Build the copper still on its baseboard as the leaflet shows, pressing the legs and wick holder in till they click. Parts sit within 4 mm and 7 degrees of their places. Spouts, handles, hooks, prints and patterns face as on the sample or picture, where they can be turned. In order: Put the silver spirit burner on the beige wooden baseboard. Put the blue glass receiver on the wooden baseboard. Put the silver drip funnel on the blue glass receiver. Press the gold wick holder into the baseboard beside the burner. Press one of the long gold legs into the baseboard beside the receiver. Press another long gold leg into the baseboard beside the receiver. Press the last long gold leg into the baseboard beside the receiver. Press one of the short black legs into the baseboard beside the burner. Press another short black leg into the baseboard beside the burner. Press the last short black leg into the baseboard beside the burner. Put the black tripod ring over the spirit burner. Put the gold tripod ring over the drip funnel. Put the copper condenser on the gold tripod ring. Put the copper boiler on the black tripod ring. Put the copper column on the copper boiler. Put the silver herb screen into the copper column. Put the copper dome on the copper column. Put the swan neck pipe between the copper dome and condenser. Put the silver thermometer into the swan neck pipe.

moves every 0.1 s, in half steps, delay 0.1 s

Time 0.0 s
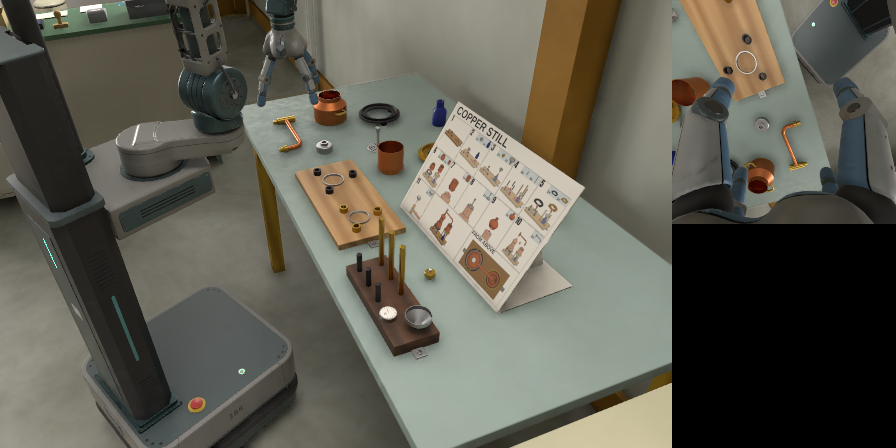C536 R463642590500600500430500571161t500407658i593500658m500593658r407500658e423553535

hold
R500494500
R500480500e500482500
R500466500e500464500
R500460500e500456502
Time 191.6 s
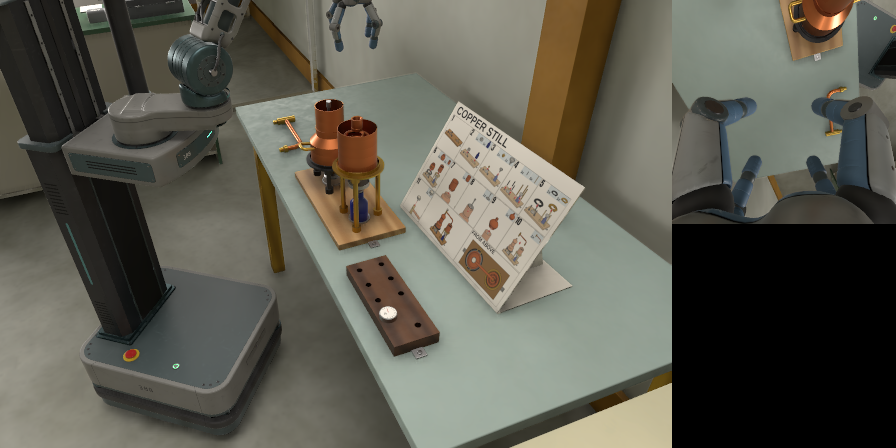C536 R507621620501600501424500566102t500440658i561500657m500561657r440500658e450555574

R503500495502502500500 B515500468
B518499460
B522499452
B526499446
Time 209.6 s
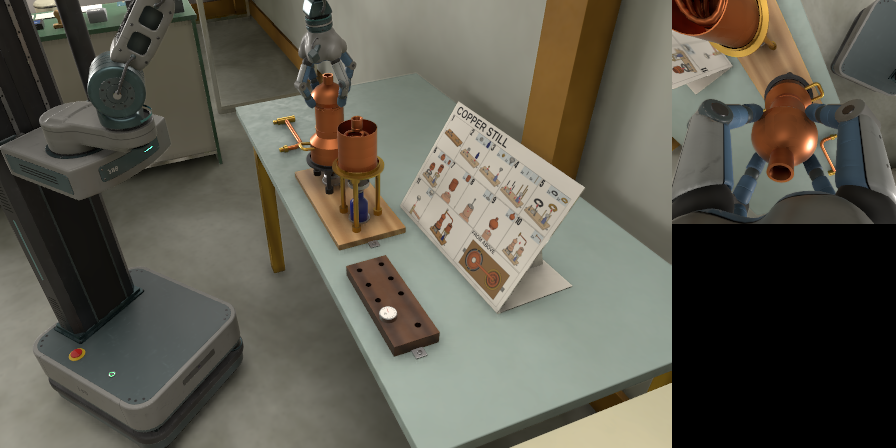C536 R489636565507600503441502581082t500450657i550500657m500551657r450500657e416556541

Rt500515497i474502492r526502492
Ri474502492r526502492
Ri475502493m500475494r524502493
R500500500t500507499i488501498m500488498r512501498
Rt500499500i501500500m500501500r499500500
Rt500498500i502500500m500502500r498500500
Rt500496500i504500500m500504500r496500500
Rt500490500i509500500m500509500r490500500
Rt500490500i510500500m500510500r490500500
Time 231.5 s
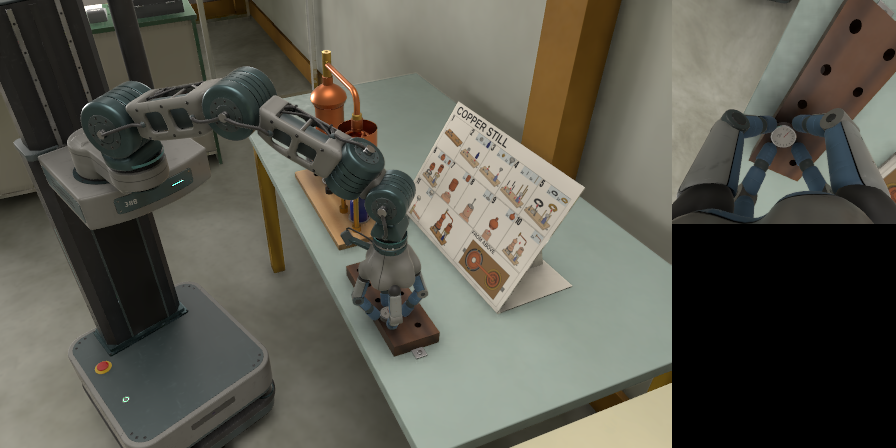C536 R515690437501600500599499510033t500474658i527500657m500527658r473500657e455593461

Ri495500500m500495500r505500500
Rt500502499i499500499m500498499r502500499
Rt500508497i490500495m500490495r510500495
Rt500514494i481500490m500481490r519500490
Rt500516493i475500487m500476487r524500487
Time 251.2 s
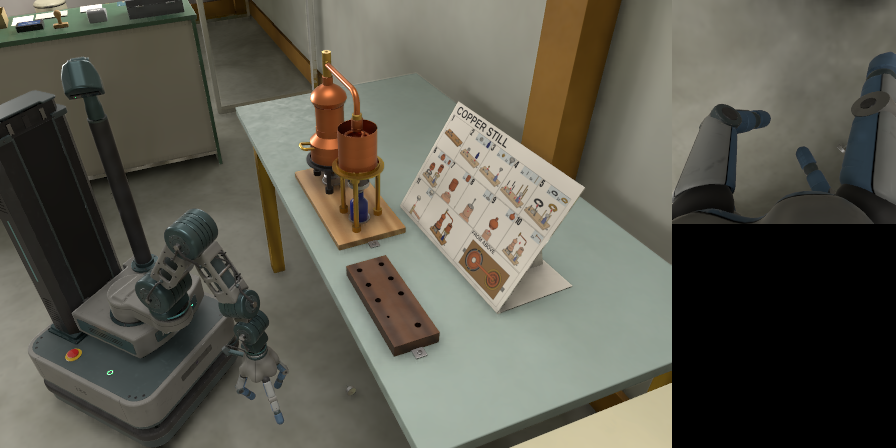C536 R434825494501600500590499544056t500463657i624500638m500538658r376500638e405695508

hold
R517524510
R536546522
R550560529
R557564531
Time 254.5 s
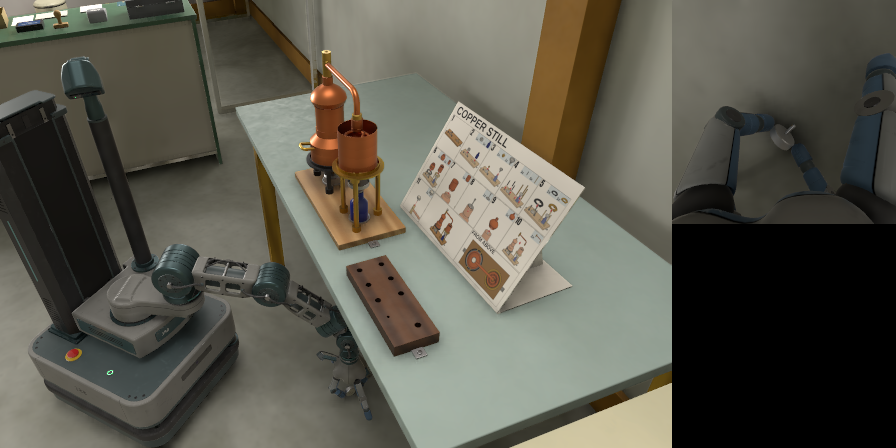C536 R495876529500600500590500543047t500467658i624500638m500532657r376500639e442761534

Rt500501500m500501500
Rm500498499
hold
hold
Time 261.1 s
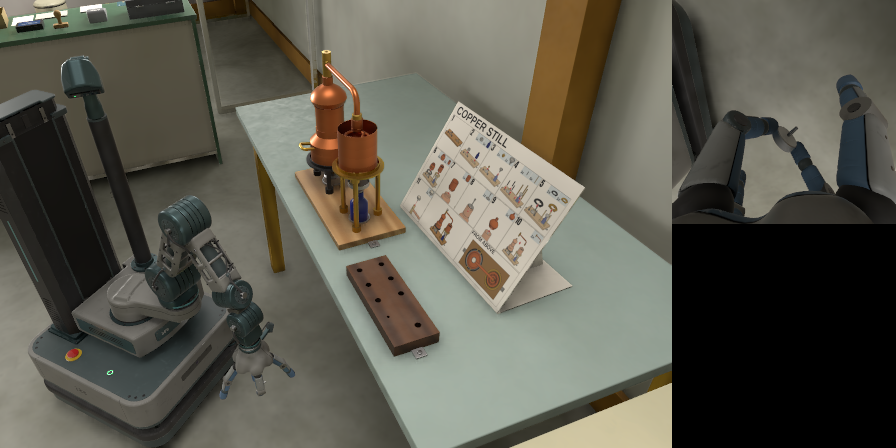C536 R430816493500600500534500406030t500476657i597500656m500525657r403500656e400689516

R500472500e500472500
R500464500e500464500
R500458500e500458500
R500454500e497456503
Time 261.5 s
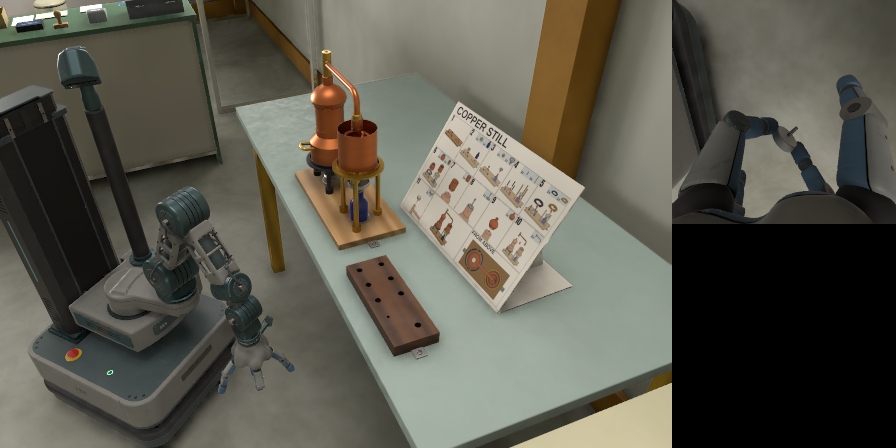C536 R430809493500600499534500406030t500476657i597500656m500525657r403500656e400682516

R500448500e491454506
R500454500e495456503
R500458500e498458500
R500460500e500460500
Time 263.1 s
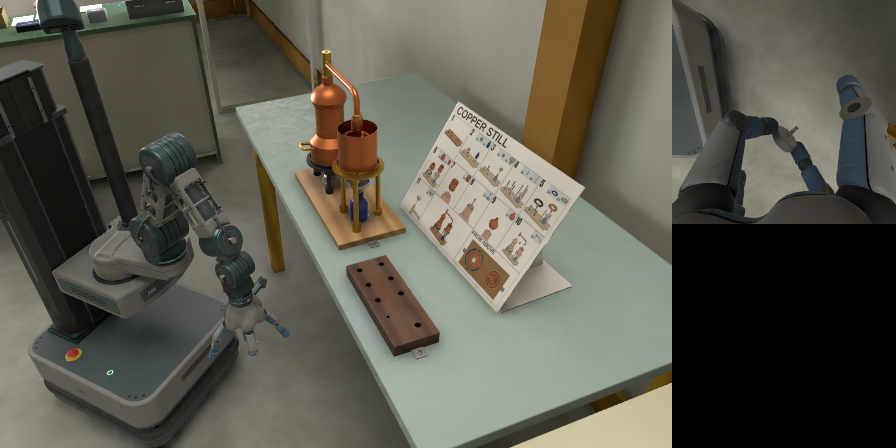C536 R430773493500600499534500406030t500476657i597500656m500525657r403500656e399647517

R500460500e500458500
R500460500e500460500
R500460500e500460500
R500460498e500460500
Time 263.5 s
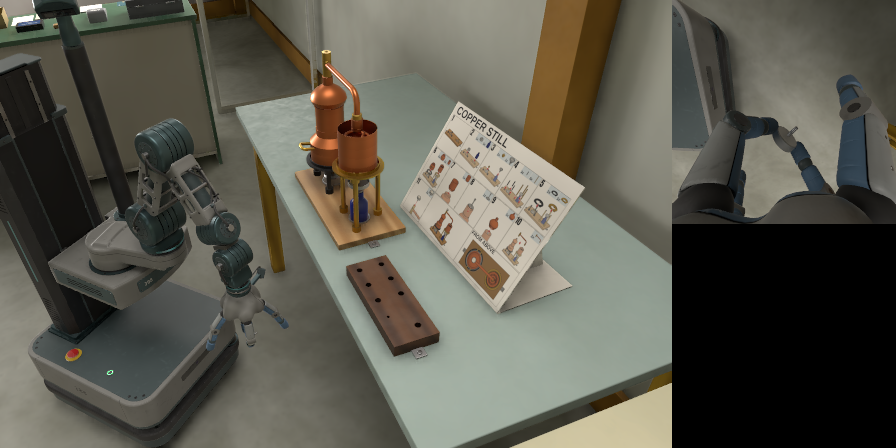C536 R430764493500600499534500406030t500476657i597500656m500525657r403500656e399638517

R500460498e500460500
R500460500e500460500
R500460502e500460500
R500458500e499458502
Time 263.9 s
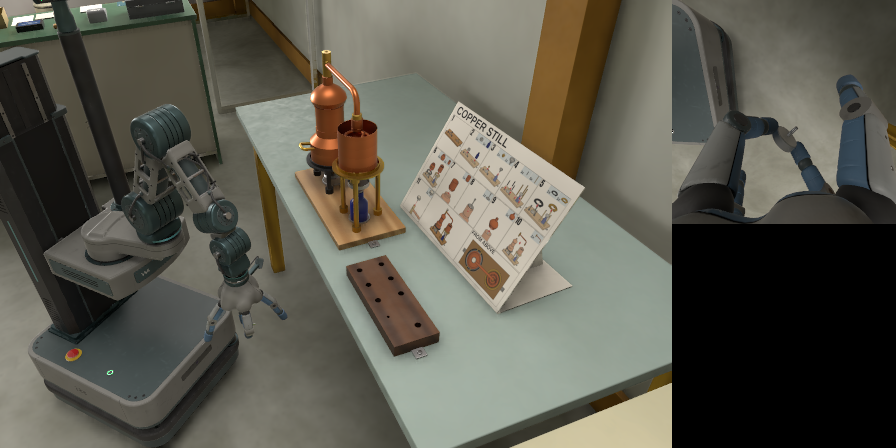C536 R430756493500600500534500406030t500476657i597500656m500525657r403500656e399630517

R500458500e498458500
R500460500e500460500
R500464500e502460500
R500460500e500460500
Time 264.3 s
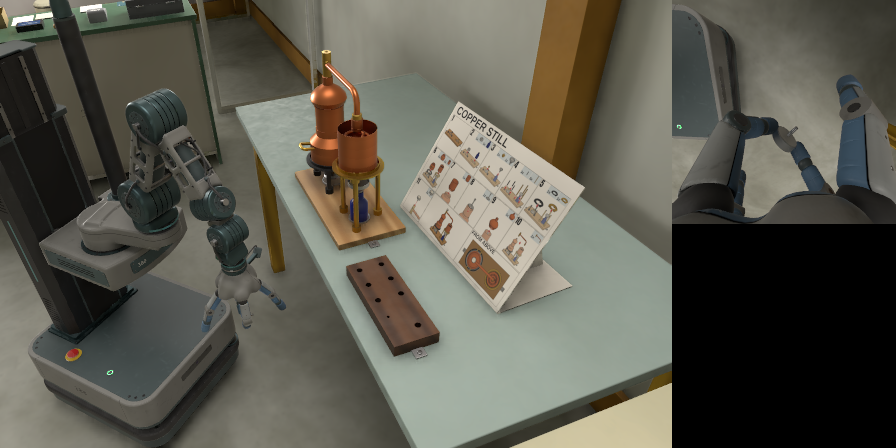C536 R430747493500600499534500406030t500476657i597500656m500525657r403500656e399621517

R500458500e498458500
R500458500e498458500
R500460500e500460500
R500462500e502460500
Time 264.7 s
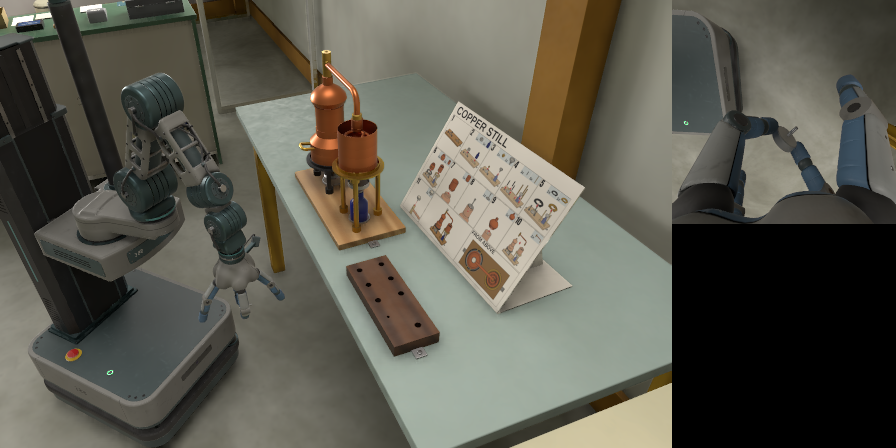C536 R430739493500600499534500406030t500476657i597500656m500525657r403500656e399613517

R500460500e502460500
R500460500e500458500
R500458500e500458500
R500458500e500458500
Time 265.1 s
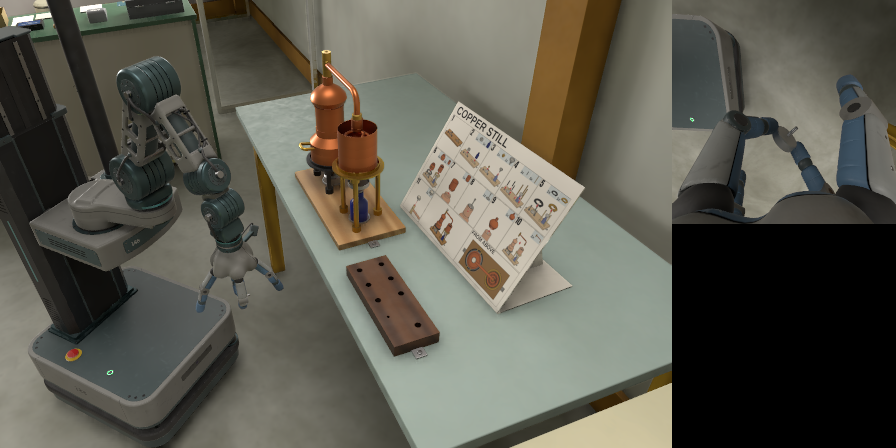C536 R430730493500600499534500406030t500476657i597500656m500525657r403500656e399604517

R500458500e498458500
R500460500e500460500
R500466500e503462497
R500472500e509464494
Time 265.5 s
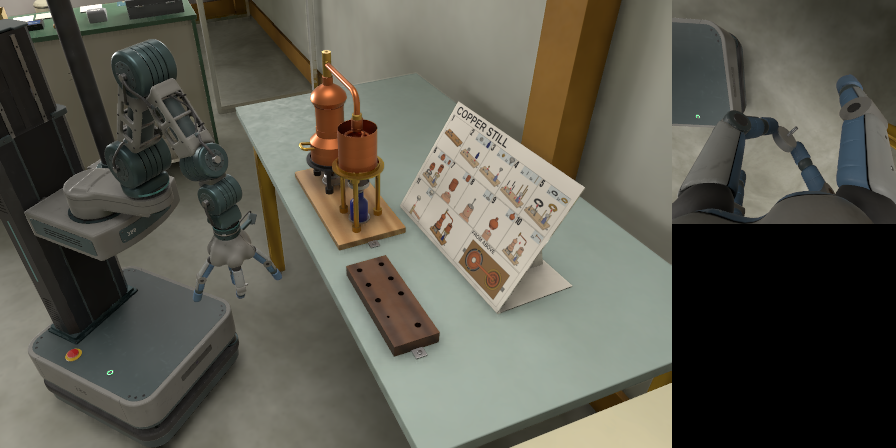C536 R430722493500600499534500406030t500476657i597500656m500525657r403500656e400595517

R500478500e507472496
R500484500e502482500
R500492500
hold
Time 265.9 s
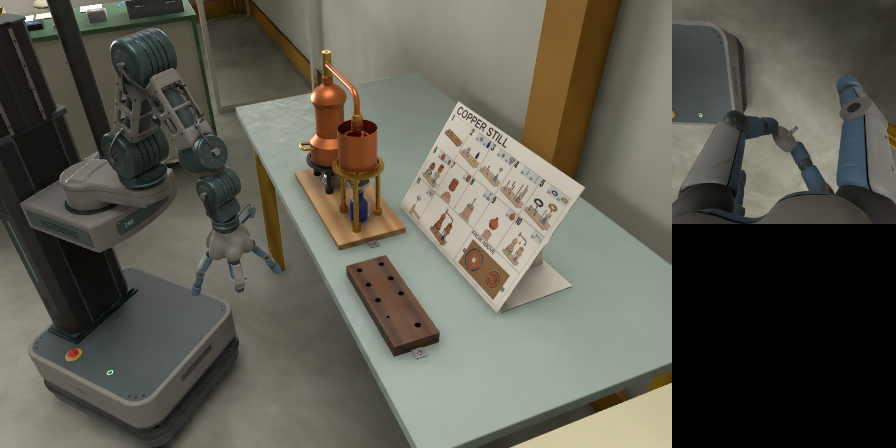C536 R430718493500600500534500406030t500476657i597500656m500525657r403500656e401591516

hold
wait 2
R500492500e500492500
R500480500e500480500
R500466500e500466500
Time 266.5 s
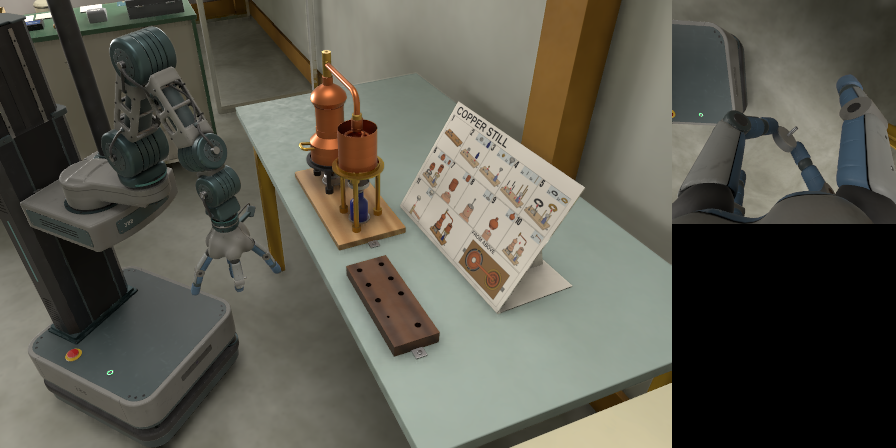C536 R430716493500600499534500406030t500476657i597500656m500525657r403500656e400589516

R500456500e498458500
R500448500e493452506
R500450500e493454506
R500454500e497458503
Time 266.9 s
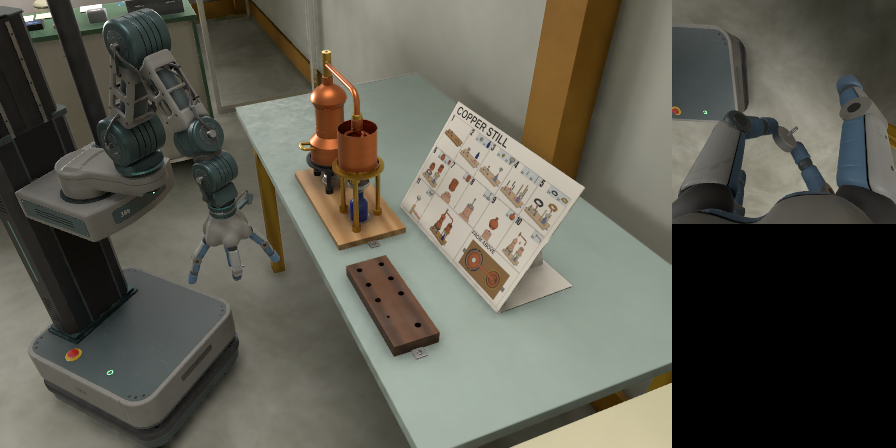C536 R430706493500600499534500406030t500476657i597500656m500525657r403500656e399580517

R500458500e498458500
R500458500e498458500
R500460500e500460500
R500460498e500460500
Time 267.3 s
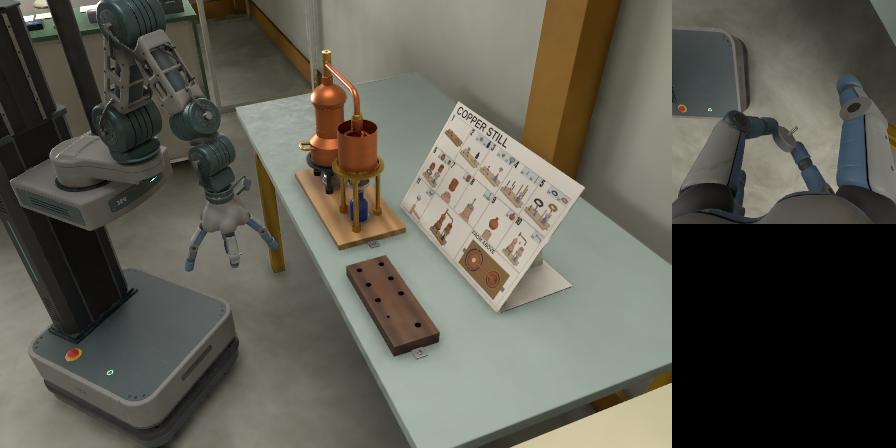C536 R430697493500600499534500406030t500476657i597500656m500525657r403500656e399571517

R500462500e502460500
R500462500e502460500
R500462500e502460500
R500460500e500458500
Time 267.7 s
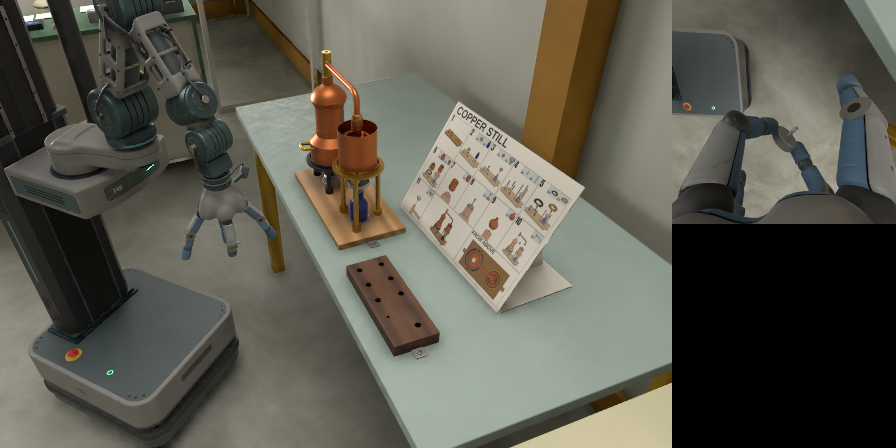C536 R430689493500600499534500406030t500476657i597500656m500525657r403500656e399563517

R500458500e498458500
R500458500e498458500
R500460500e500460500
R500468500e505462497
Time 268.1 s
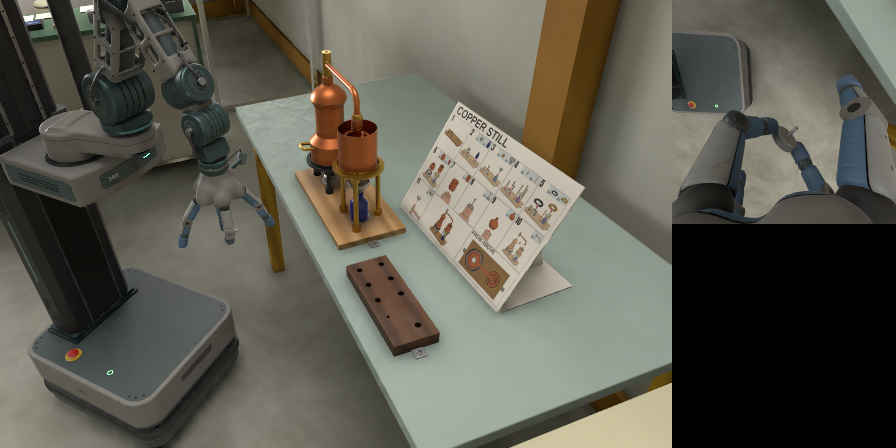C536 R430680493500600499534500406030t500476657i597500656m500525657r403500656e399554517

R500480500e509472494
Re505486495
hold
hold
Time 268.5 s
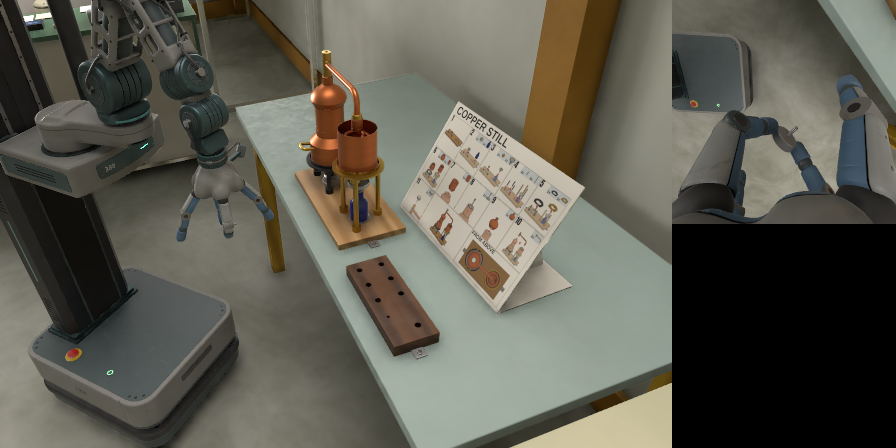C536 R430678493500600499534500406030t500476657i597500656m500525657r403500656e401551516

R500496500
hold
B501500500
B507500500
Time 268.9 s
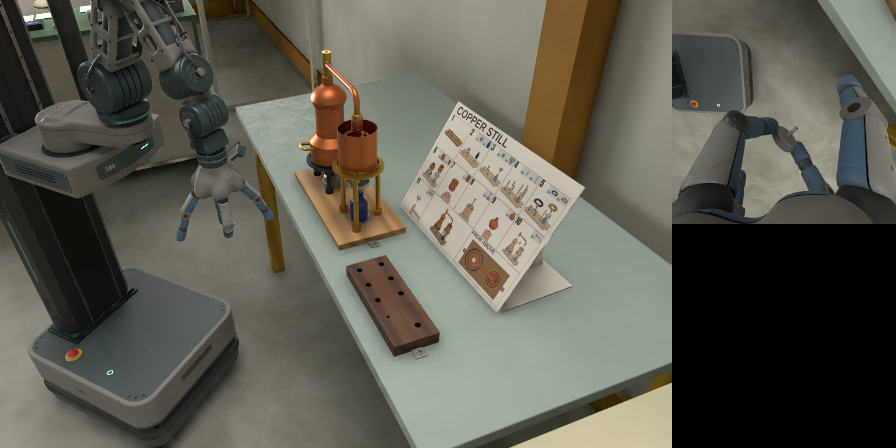C536 R430678493500600499534500406030t500476657i597500656m500525657r403500656e401551516

B519500500
B532500505
B543501513
B551502515
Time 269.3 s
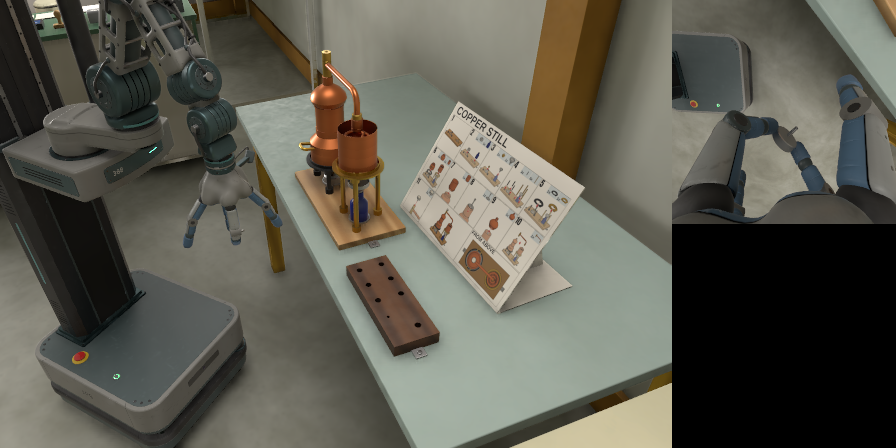C536 R440677485500600499532500405030t500476657i597500656m500525657r403500656e411551508

R500500500 B557502513
B561503510
B562503508
B560503506
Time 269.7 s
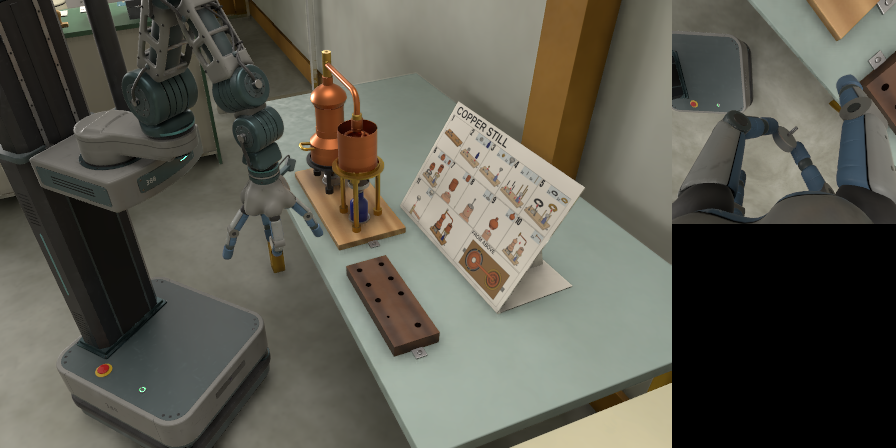C536 R465678474500600500534500406030t500476657i597500656m500525657r403500656e435551497

B556503503
B548503502
B538503500
B527502498
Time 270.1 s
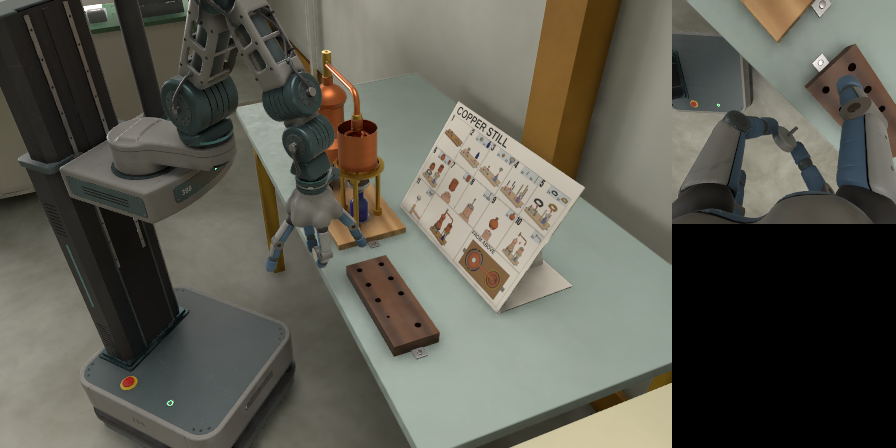C536 R485678465499600500535500406030t500476657i597500656m500525657r403500656e454551488

B515502496
hold
R498498500500500498500
hold
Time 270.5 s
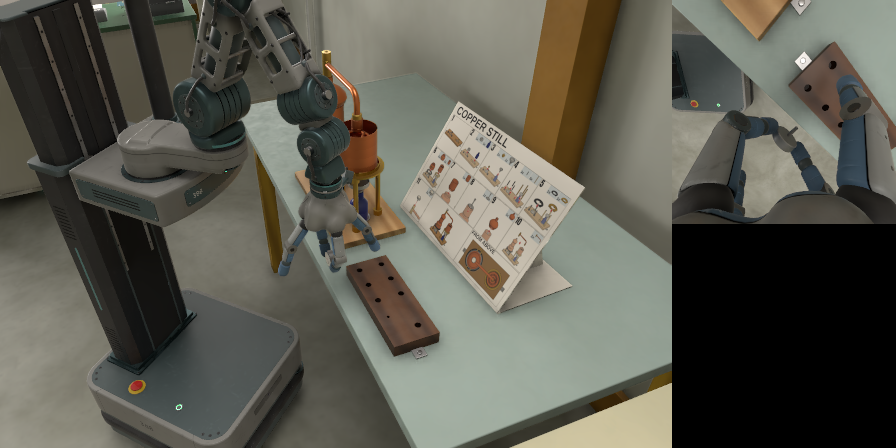C536 R487677463500600499534500406030t500476657i597500656m500525657r403500656e457551485

hold
hold
hold
R509500496500484500500 B500500500
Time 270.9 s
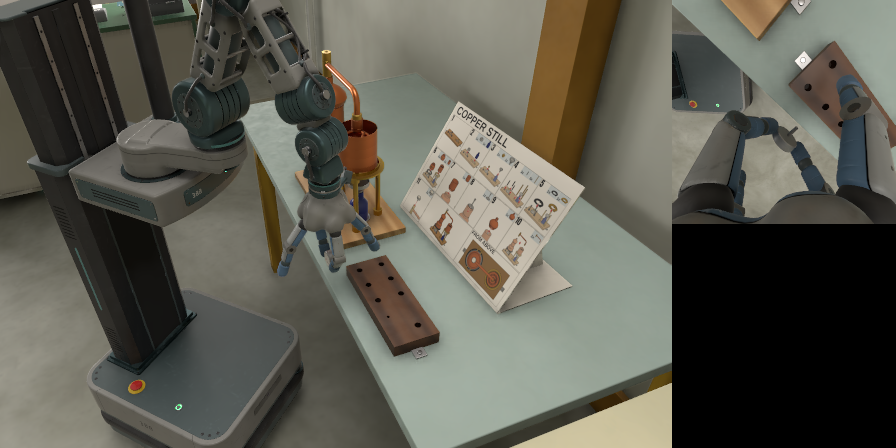C536 R487678463500600499534499406030t500476657i597500656m500525657r403500656e457551485

R518502491500468500500
R524504488500460500500
R522504490500460500500
R522502490500462500500
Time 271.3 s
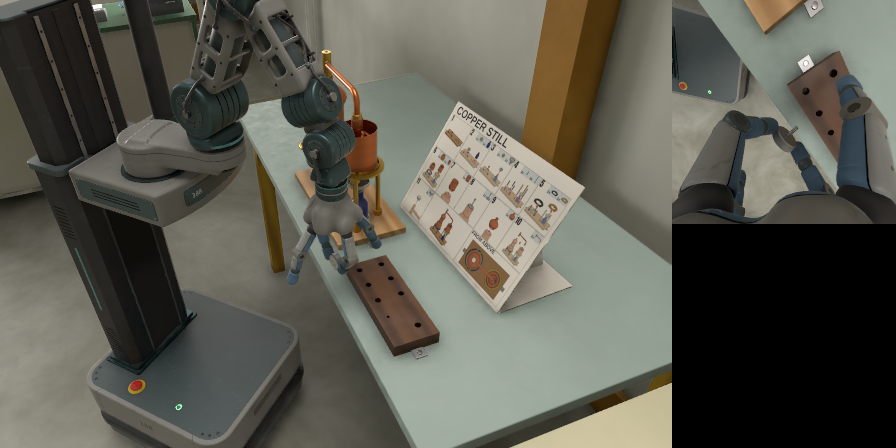C536 R492678461500600499558499418030t500476657i597500656m500525657r403500656e460552483

R522502490500462500500
R522502489500462500500
R524502490500462500500
R522502490500462500500
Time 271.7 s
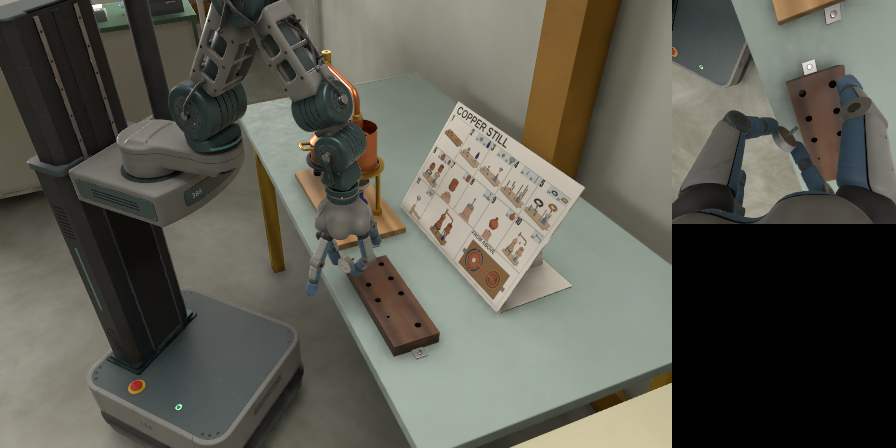C536 R497679458500600500578500438030t500476657i597500656m500525657r403500656e462554481

R522504490500460500500
R522504489500460500500
R524502488500462498500
R522502490500462500500
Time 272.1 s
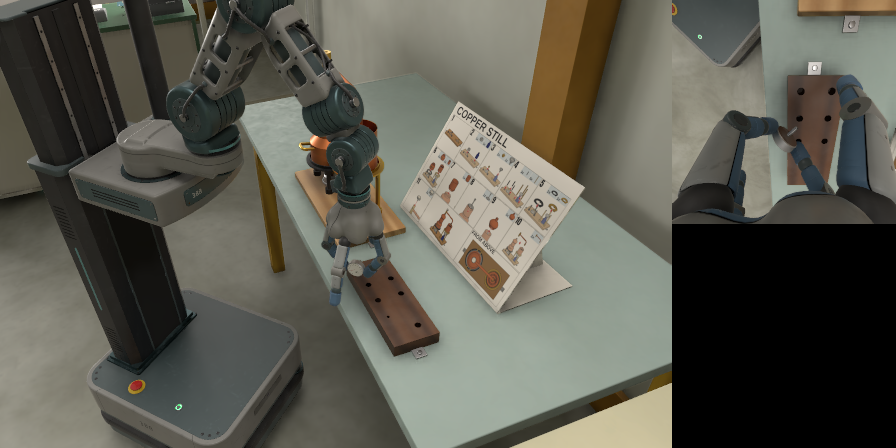C536 R502680456500600500593500464030t500476657i597500656m500525657r403500656e465556478

R522502490500462500500
R522502490500462500500
R522502489500462500500
R522504490500460500500
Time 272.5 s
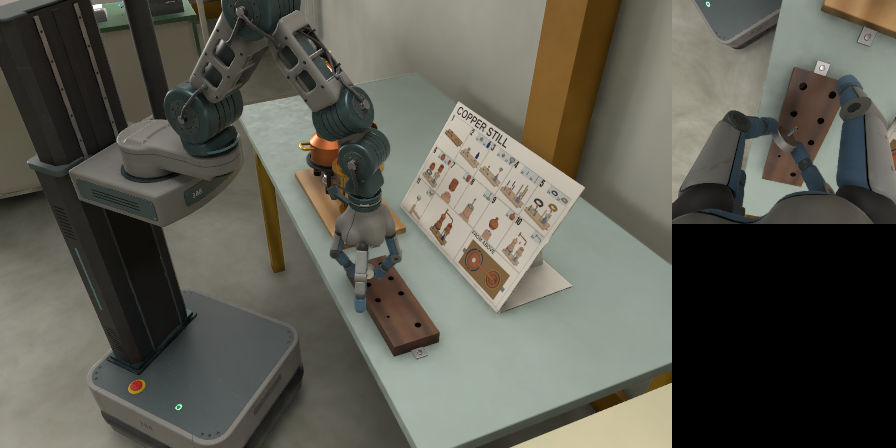C536 R506680454500600500600500492030t500476657i597500656m500525657r403500656e467558476

R522504490500462500500
R522502490500462500500
R522502489500462498500
R524502488500462498500
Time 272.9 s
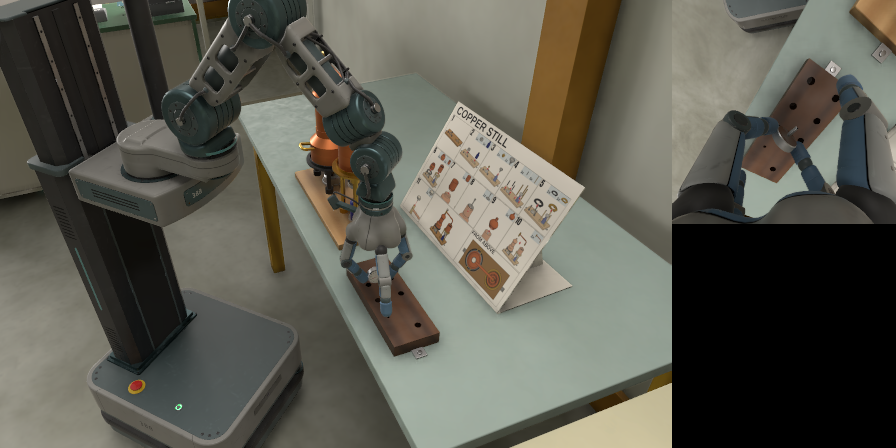C536 R511681452500600500598500521030t500476657i597500656m500525657r403500656e469561474

R522502489500462500500
R522502490500460500500
R522504490500460500500
R522502490500462500500
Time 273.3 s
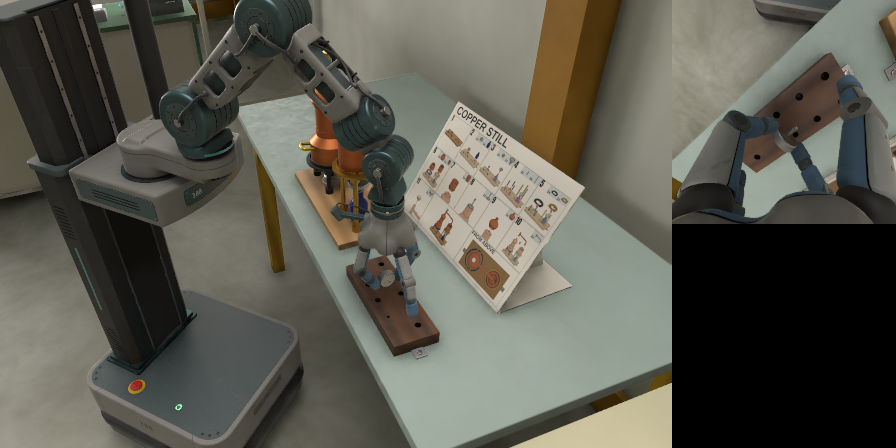C536 R516681450500600500588500548030t500476657i597500656m500525657r403500656e472564472

R522502490500462500500
R522502490500462500500
R522504490500462498500
R524504488500462498500
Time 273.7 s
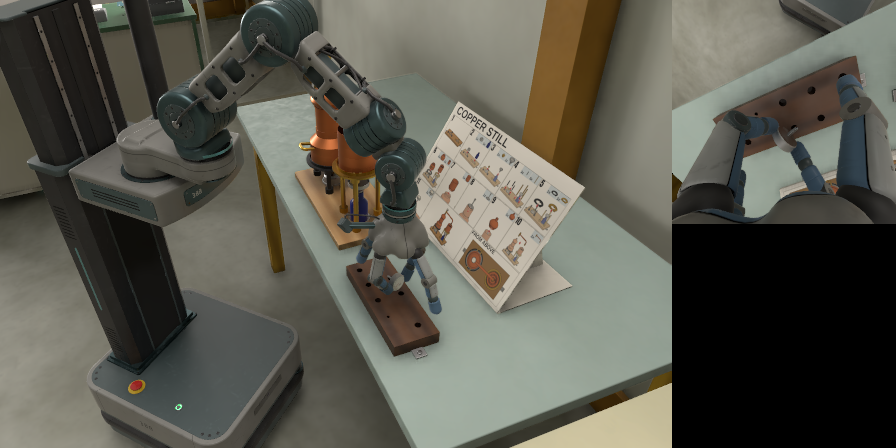C536 R521682448500600500570500571030t500476657i597500656m500525657r403500656e474567471

R522502490500462500500
R522502490500462500500
R522502489500460500500
R524502488500460500500
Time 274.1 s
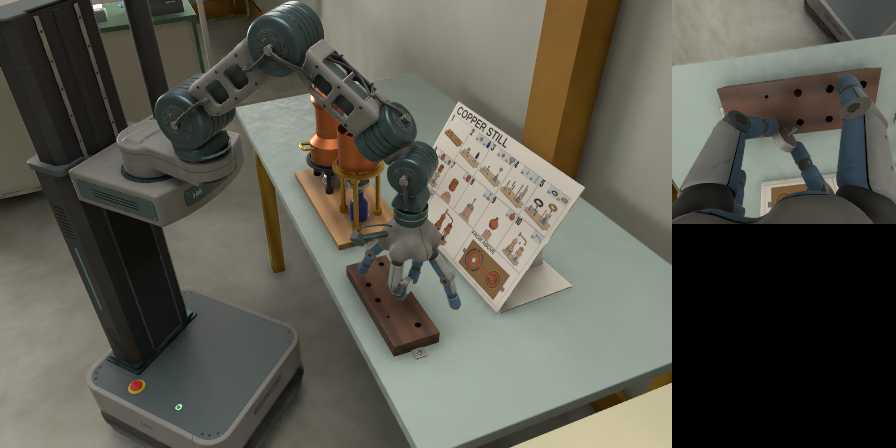C536 R526683445500600500543500590030t500476657i597500656m500525657r403500656e476571469

R524502490500462498500
R522504490500462498500
R522504490500462500500
R522504490500462500500
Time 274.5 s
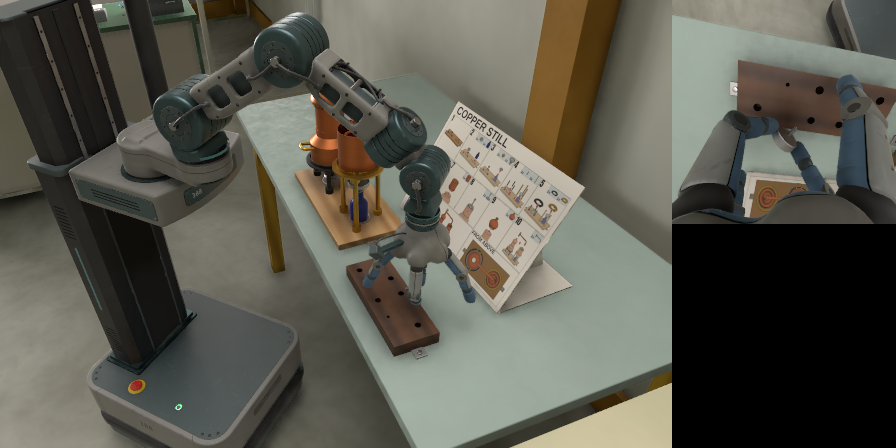C536 R531683443500600500519500598030t500476657i597500656m500525657r403500656e478575467

R522504490500462500500
R522506489500462498500
R522508489500462498500
R522508490500460500500
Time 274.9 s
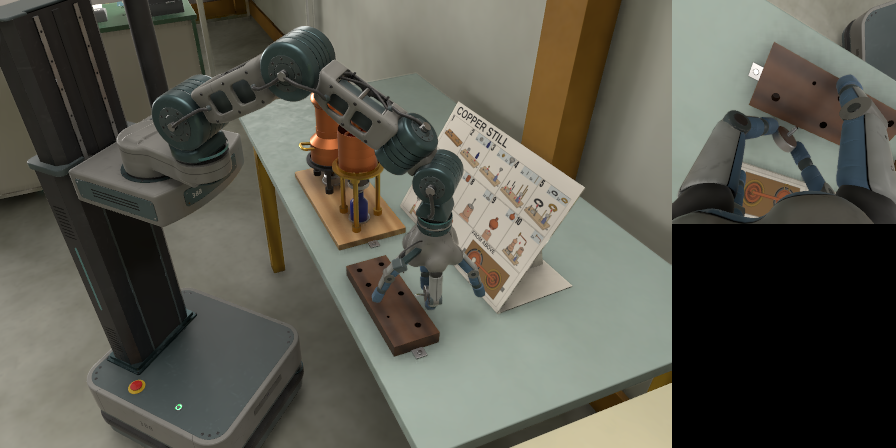C536 R535685441500600500491500600030t500476657i597500656m500525657r403500656e480580466

R519512493500462500500
R513522495500470498500
R507528496500478498500
R503520497500488500500
